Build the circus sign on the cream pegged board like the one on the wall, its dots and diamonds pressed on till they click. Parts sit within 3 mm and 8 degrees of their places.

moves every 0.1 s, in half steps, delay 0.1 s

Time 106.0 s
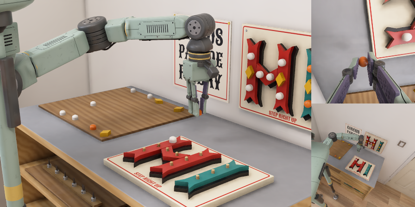C518 R532614588499600500411500454019e454563631

R523500383
R521500384
R521500384
R521500386
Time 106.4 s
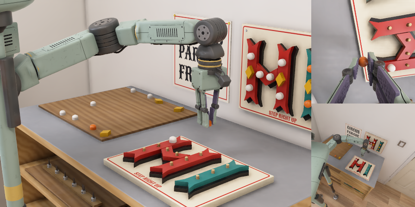C518 R536614567499600500411500454019e462563620

R521500386
R521502384
R521504386
R520506390
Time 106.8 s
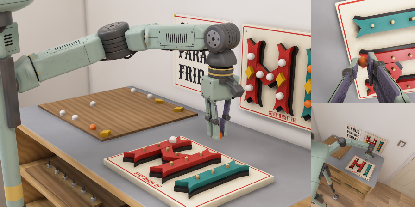C518 R541614540499600500411499454019e473564597

R517510409
R512514439
R507512469
R503508487
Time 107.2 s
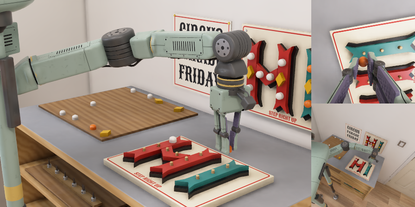C518 R544616526500600500411500454019e476566584

hold
hold
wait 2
R500510500
R498522500
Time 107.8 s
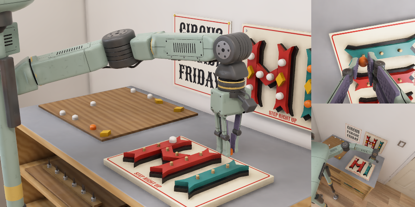C518 R544617526500600500411500454019e476566584

R499530502
R500528502
R500524500
R500520500
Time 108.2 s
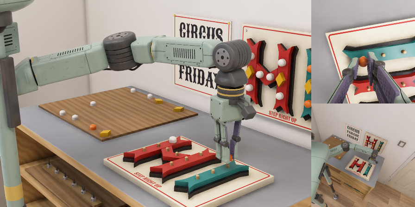C518 R544622526500600500411500454019e476568585

R500516500
R500514500
R500512500
hold
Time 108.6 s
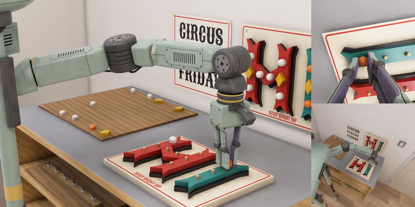C518 R544626526500600500411500454019e477570586

hold
R500500500500500500511
hold
hold
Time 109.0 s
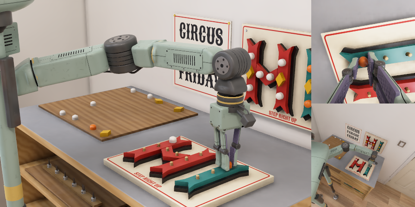C518 R544626526500600500411500454025e477570586

hold
R500498500
R500482500
R501462504
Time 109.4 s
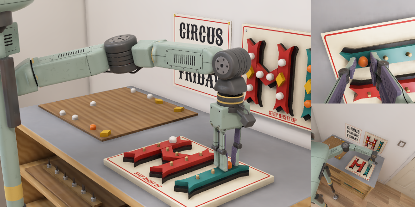C518 R544625526500600500411500454030e477570586

R497452521500502500500
R492452545500504500500
R486466578500508500500
R482478601500516500500
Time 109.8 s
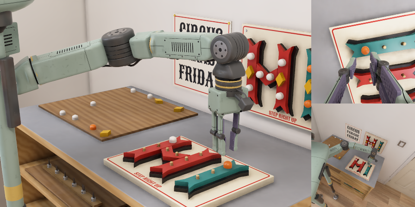C518 R543615535500600500410500457030e474565593

R480490614500522500500
R480496620500526500500
R481498618500528502500
R480500620500530502500
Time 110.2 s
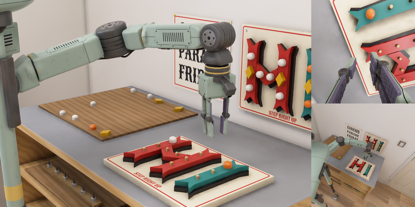C518 R538614558501600500404501473030e467564613

R479500618500530502500
R479502616500530502500
R480502614500528502500
R480500614500528500500
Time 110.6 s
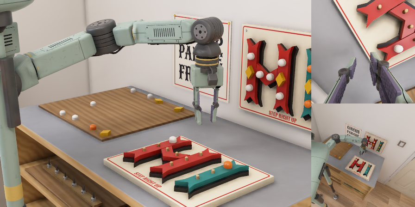C518 R535614579500600500400500491030e460564625

R481500616500528500500
R481500616500528500500
R481500616500528502500
R479500618502530501500
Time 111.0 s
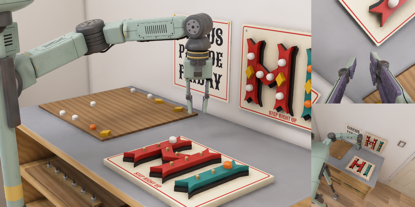C518 R530614606500600499401500514030e447566640

R479500618502530500500
R481500616500528500500
R480502614500528500500
R481504616502528500500
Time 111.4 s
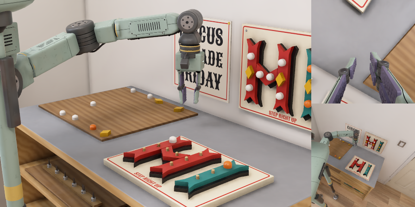C518 R526614627500600499405500531030e440567646

R481508616502528500500
R479512616500528500500
R481524608500522500500
R484536596502514500500
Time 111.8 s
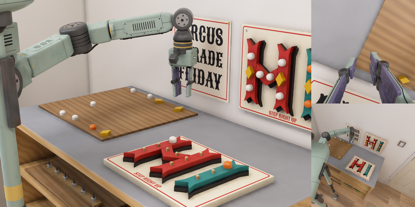C518 R522616651500600499413501550030e434570651

R489544566
R494540534502502500500
R498528511
hold
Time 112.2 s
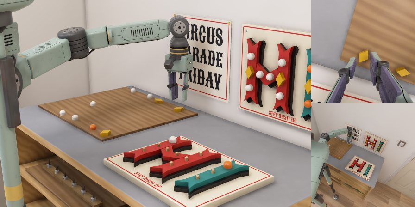C518 R520625663500600500415500553030e431574653

hold
R500498500
hold
hold
R500510500500500500505
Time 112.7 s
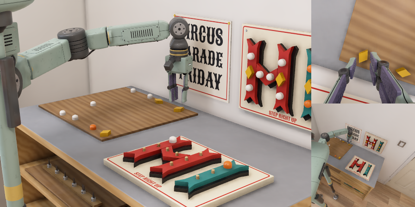C518 R520625663500600500415500553030e431574653

R502522500
R502534500
R500536500
R498532500
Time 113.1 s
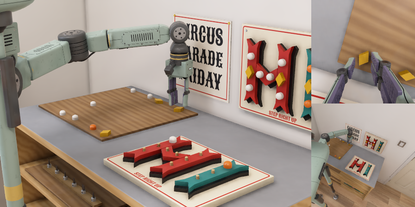C518 R520631663500600500415500553035e431577654

R500524500
hold
R500504500
R500500500
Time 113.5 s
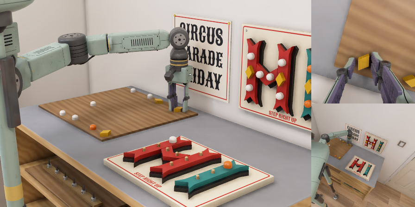C518 R520634663500600500415500553035e430579654

hold
R500500500500500500478
hold
R500500500
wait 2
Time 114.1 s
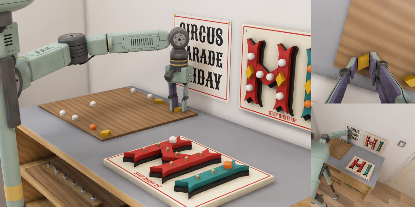C518 R520634663500600500415500553023e430579654

hold
R500498500
R500482500
R500460498
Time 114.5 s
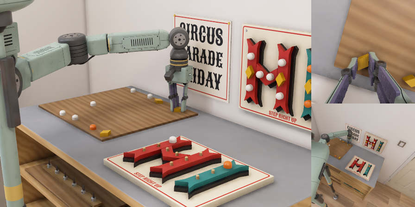C518 R520633663500600500415500553022e430578654

R497432486
R494418468
R489424437500496502500e497470497
R484446409499494502500e494480499
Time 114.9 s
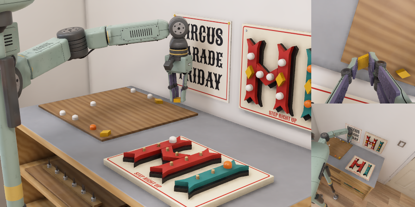C518 R519619659501600500415500553022e430571653

R480470392499492502500e490484500
R478484386498492500500
R477494380498492500500
R477498380498492500500
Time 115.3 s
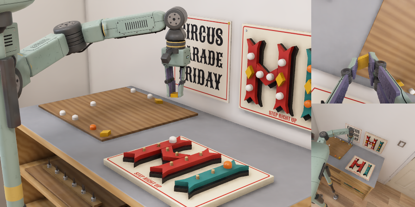C518 R515613637500600500412500548022e428568653

R477502382498492500500
R477502382498492500500
R478502384498492500500
R479500380498492500500
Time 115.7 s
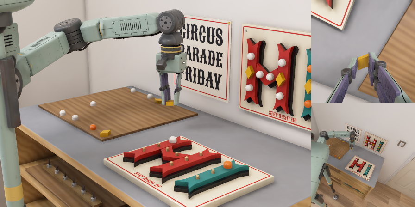C518 R511613613500600500410500543022e431566651

R479500382498492500500
R477500380500494502500
R477502382500494502500
R478504386498492500500
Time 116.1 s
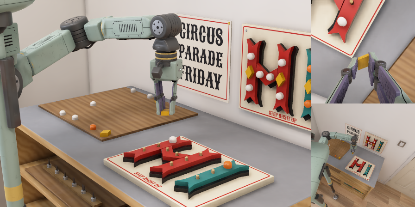C518 R506613588500600501408499539022e439563645

R479506388
R480506394498496500500
R486510417
R490514449
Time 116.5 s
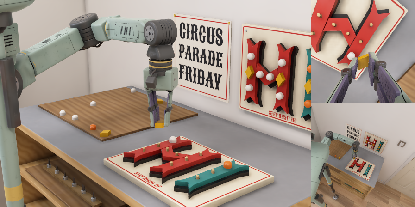C518 R502615566500600500406500535022e449561636

R495512481
R499506494
hold
hold
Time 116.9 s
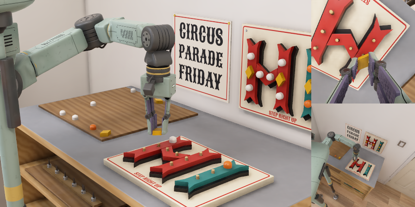C518 R501616562500600500406500535022e450561635

R500512502
R500522500
R500530500
R500528500
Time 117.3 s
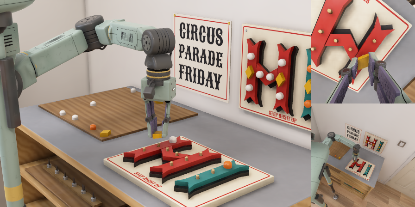C518 R501620562499600500406500535022e450563636

R500524500
R500520500
R500516500
R500516500
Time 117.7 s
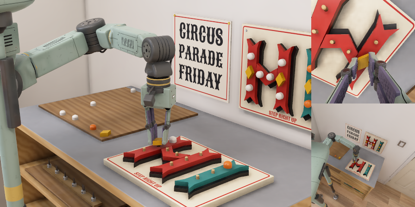C518 R501624562500600500406500535022e450565636

hold
hold
R500504500
R500492500
R500478500
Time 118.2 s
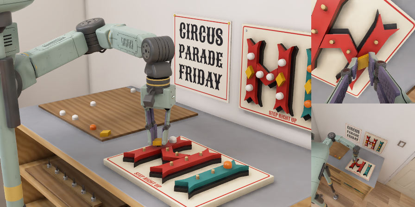C518 R501624562500600500406500535022e450565636

R500466500
R500466500
R500474500
R500484500
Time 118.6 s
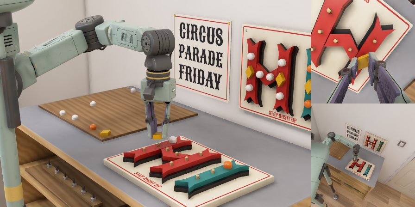C518 R501618562500600500406500535022e450562636

hold
hold
hold
R500512500
R500522500
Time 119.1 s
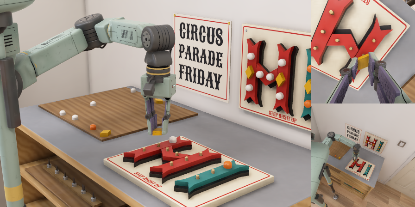C518 R501617562500600500406500535022e450562636

R500528502
R500528502
R500524500
R500520500
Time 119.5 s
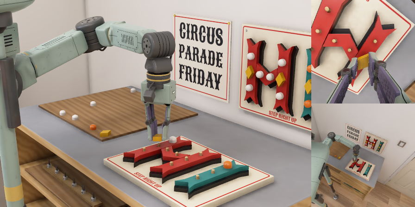C518 R501622562499600500406500535022e450564636

R500516500
R500514500
R500510500
hold
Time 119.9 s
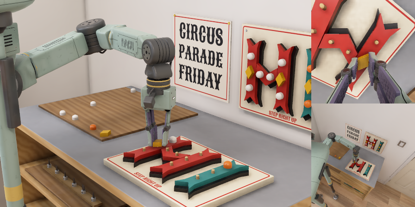C518 R501626562499600500406500535022e450566636

hold
R500502500500500500510
hold
hold
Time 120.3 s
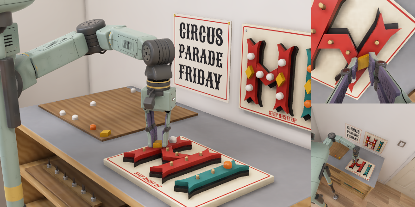C518 R501626562500600500406500535025e450566636

hold
R500490500
R500472500
R494458508
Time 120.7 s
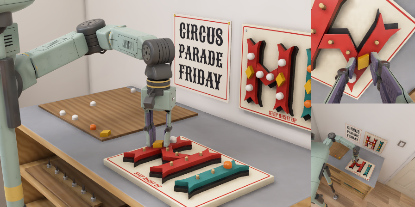C518 R501623562500600500406500535032e450565636

R482452521
R465458543
R444470565
R431484579
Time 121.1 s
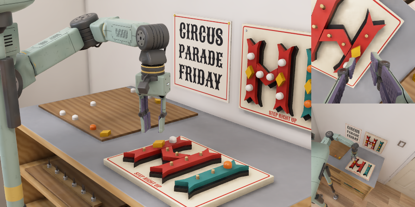C518 R495615570500600500406500535032e441561643

R426494584
R424498586500502500500
R426500586
R424500586e392524547
